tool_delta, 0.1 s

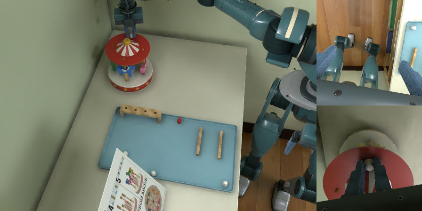R -121 901 1003, 0 100 1, 100 -1 9, 16. L 420 809 391, 0 100 0, -91 0 40, 110. Base. Camera 1870, -1 82 58, 100 1 0

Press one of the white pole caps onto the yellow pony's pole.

R500500508500500500484 L500500501 B500500500
